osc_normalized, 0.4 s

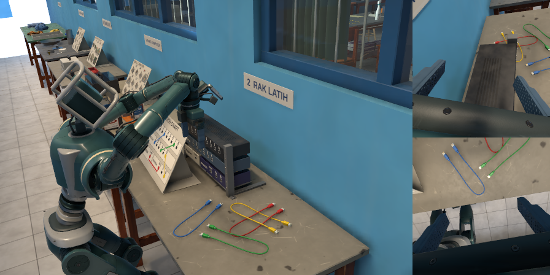R 342 -338 1173, 0 0 -100, 0 -100 0, 110. L 613 5 1140, 27 -82 -51, -90 -2 -43, 110. Base. Camera -209 -1471 1742, 43 81 -41, 87 -50 -7

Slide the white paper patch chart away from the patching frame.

[0.000, 0.000, 0.000, 0.000, 0.000, 0.000, -1.00, -0.323, 0.007, -0.134, 0.154, 0.703, -0.078, -1.00, 0.000, 0.000, 0.000]
